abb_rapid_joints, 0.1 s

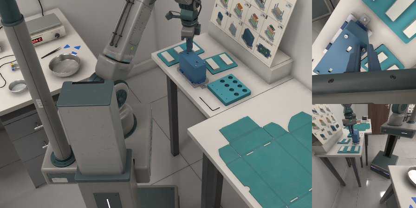R joints 40 36 10 101 -9 44 -102, 497 -284 913, 0 -1 -100, 97 -24 0, 11. Torso joints 524. Base. Camera -835 -232 1899, 71 6 -70, 2 -100 -6
MoveAbsJ [40.3,35.7,9.9,100.9,-8.8,43.8,-102.1], vmax, fine, tool0;
g_MoveTo 11.2;
Set_torso [524.4];
Set_base [0.0,0.0,0.0];

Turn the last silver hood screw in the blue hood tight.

MoveAbsJ [46.0,36.4,17.5,101.0,-14.9,44.4,-126.2], vmax, fine, tool0;
